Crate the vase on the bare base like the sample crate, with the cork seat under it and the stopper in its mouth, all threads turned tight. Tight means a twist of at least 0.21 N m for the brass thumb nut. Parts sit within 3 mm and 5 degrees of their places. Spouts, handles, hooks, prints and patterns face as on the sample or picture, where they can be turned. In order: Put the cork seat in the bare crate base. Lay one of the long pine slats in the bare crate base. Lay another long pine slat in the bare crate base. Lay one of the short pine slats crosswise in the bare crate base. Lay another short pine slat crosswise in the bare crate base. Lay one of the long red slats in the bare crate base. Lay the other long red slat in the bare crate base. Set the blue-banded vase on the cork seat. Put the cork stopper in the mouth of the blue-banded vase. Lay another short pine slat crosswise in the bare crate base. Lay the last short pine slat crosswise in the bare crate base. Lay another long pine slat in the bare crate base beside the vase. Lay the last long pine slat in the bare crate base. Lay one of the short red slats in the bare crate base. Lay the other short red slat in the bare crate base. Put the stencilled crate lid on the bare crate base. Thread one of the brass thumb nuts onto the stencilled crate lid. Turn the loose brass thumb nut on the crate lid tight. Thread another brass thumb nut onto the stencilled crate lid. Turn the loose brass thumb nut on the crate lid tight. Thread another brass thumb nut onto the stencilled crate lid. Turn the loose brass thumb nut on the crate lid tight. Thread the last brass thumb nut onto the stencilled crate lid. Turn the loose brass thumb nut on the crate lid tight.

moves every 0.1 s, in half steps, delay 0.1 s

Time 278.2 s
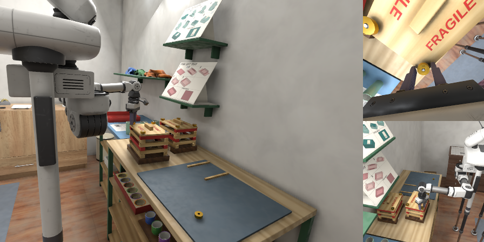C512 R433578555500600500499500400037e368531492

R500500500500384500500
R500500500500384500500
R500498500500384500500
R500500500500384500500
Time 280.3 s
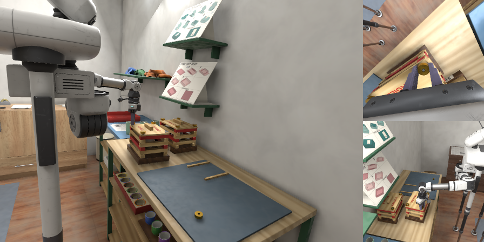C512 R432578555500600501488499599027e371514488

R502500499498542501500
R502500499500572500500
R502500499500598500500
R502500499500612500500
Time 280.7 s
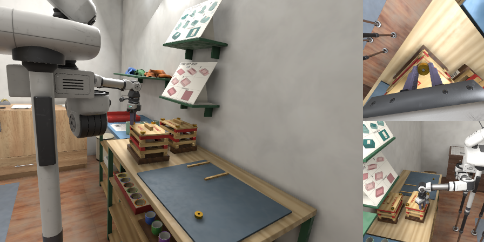C512 R432578555500600501524499597027e370517488

R502500499500616500500
R501500497500618500500
R501500497500618500500e494530507
R501500497500618500500
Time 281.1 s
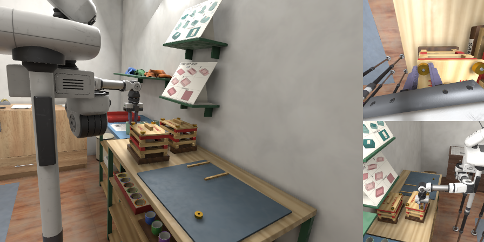C512 R432578555500600501582499558027e369521489

R501500497500618500500
R501500497500618500500
R501500497500618500500
R499500498500618500500
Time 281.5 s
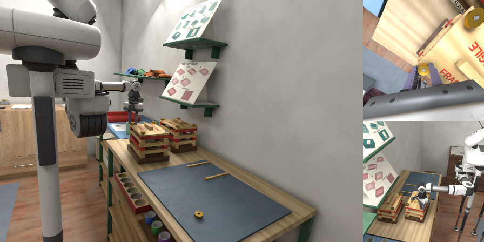C512 R433578555500600501598500478027e369526490

R499500498500618500500
R499500498500618500500
R499500498500618500500
R499500498500618500500
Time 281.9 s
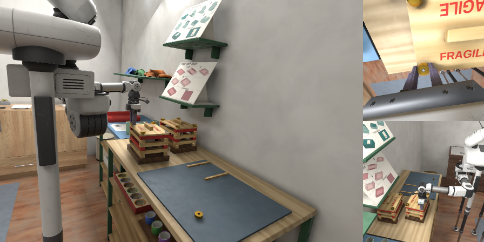C512 R433578555500600501549500413027e368529491

R499500498500618500500
R500500500500618500500
R500500500500618500500
R500500500500618500500
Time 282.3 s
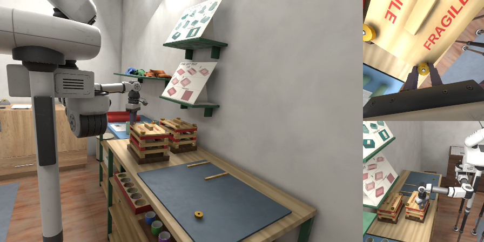C512 R433578555500600500469501405027e368532491

R500500500500616500500
R500500500500616500500
R500500500500616500500
R500500500500616500500
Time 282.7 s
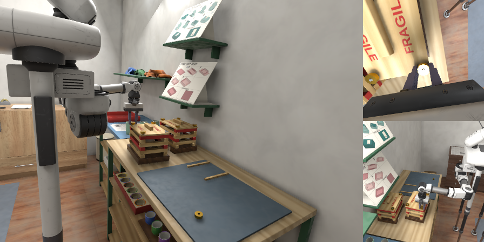C512 R433578555500600500409500460027e368534492

R500500500500616500500
R500500500500608500500
R500498500500590500500
R500498500500560500500e501512502
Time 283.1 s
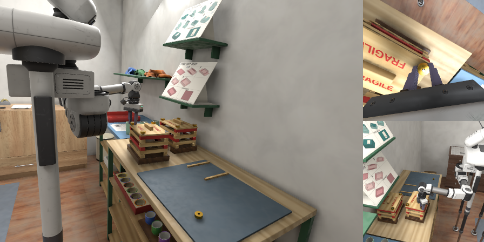C512 R432578555500600500408500538027e368536492

R500498500500528500500
hold
hold
hold
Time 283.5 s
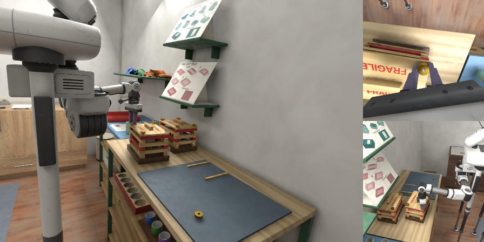C512 R432578555500600500421500562027e368538493

hold
hold
R500496500
hold
hold
R500496500500500500510
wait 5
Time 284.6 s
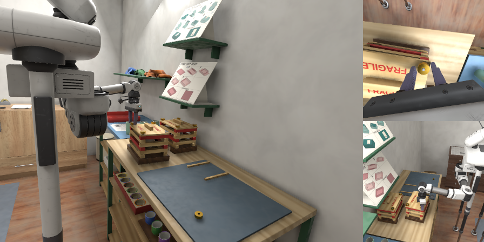C512 R432578555500600500421500562037e368537493

R500502500500486500500
R500500500500458500500
R500500500500428500500
R500500500500402500500
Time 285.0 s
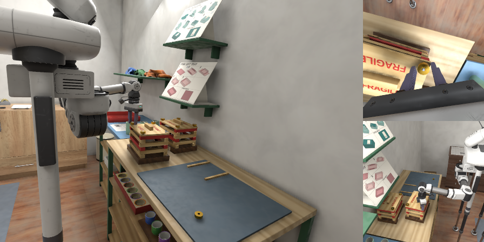C512 R432578555500600500411500545037e368537493

R500500500500388500500
R500500500500384500500
R500502500500384500500
R500500500500382500500
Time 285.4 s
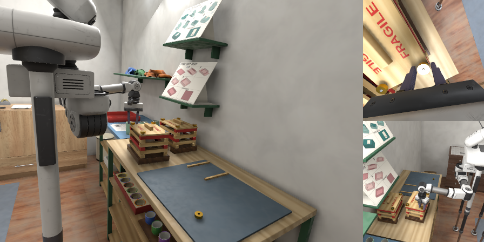C512 R432578555500600500405500469037e368535492

R500500500500382500500
R500500500500382500500
R500500500500382500500
R500500500500382500500
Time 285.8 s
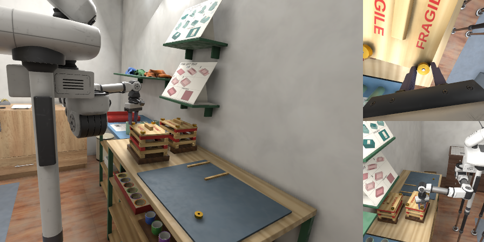C512 R433578555500600500460500408037e368533492

R500500500500382500500
R500500500500382500500
R500500500500384500500
R500500500500384500500
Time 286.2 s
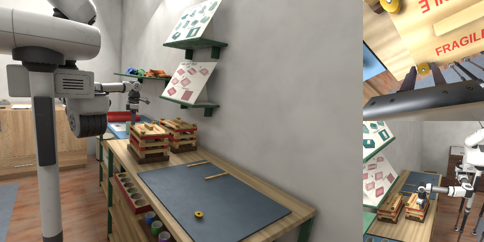C512 R433578555500600500542500409037e369530491

R500500500500382500500
R500500500500382500500
R500500500500382500500e498488495
R500500500500382500500
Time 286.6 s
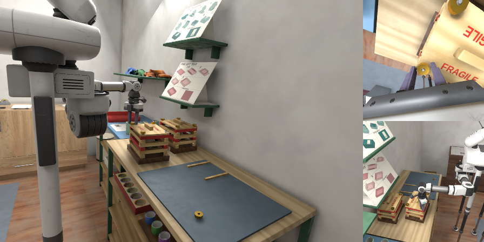C512 R433578555500600500596500470037e369526491

R500500500500382500500
R500500500501382502500
R499500498501394502500
R499500498500412500500
